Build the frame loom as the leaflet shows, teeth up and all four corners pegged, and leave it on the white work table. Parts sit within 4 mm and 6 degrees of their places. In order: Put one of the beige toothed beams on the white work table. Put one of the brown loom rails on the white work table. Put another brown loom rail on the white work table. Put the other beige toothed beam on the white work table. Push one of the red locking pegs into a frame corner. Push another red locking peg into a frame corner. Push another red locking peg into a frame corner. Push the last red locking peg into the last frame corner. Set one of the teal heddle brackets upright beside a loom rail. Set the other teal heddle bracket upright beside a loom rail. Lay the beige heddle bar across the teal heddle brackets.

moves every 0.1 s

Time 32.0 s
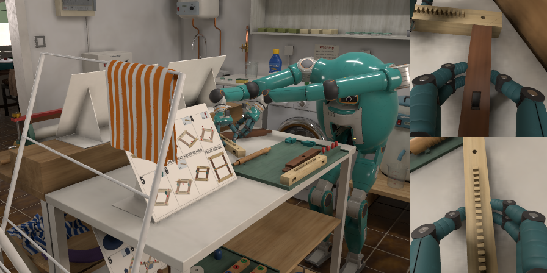C516 R529634688521580443406501466029t500477644i512523646m488524646e562591780 L543635731436573474461499592030t500524645i512476647m488476646e646578713

Lt500502500i500497500m500497500
Lt500502500i500496500m500496500
Rt500530487i500475490m500474490 Lt500503500
Lm500499500
Lt500502500
Lt500502500i500499500m500499500
Lt500502500
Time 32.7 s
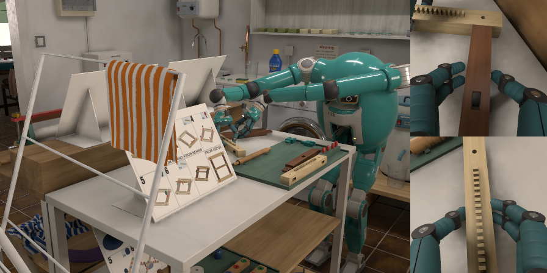C516 R529634688521580443406501466029t500477645i512523646m488524646e562591780 L543635731437573474461499592039t500528645i512472647m488472646e646578713

hold
Lt500501500
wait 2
L500490500
L500478499
L503468494500499500500
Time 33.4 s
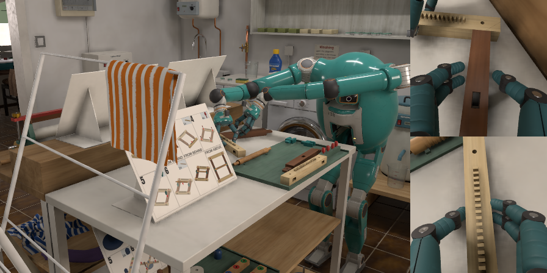C516 R529634688521580443406501466029t500477645i512523646m488523646e562591780 L543631731436573474461499592041t500529645i512472647m488471647e645576711

L507466488500498500500t500498500i500502500m500503500
L512471477500497500500t500494499i500505499m500505499
L518479466500495500500t500498500i500502500m500502500
R501500501500499500500 L522488459500494500500t500492498i500506499m500506499
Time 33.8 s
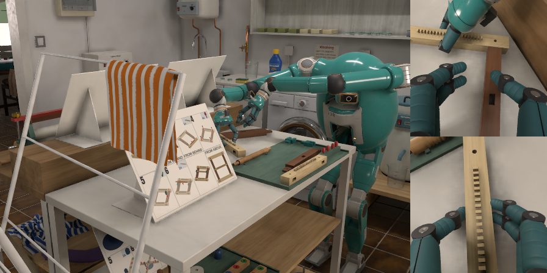C516 R529634688522580443406501466029t500477645i512523646m488523646e562591780 L548618721438572471457499590034t500526645i512475646m488475646e646569697

R501500502500498500500 L524495456500494500500t500501501i500499501m500499501
R502500503500496500500 L525499454500493500500t500502501
R503500504500494500500 L525500453499493500500i500498500
R503500506500492500500 L525500453499493500500i500499500m500499500e520503462
